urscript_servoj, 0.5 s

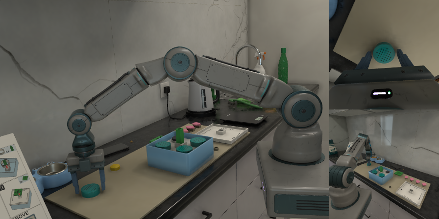R joints -4 62 16 61 -16 59 90, 711 139 29, -1 0 -100, -94 -34 1, 72. Torso joints 554. Base. Camera 260 975 506, 21 -95 -25, -98 -20 -7
servoj([-0.0731, 1.0784, 0.2808, 1.0688, -0.2837, 1.0368, 1.5782])
rq_move(87)
set_torso([0.554])
set_base([0.000, 0.000, 0.0000])

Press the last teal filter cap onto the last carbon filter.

servoj([-0.0736, 1.0812, 0.2790, 1.0730, -0.2839, 1.0288, 1.5790])
rq_move(145)
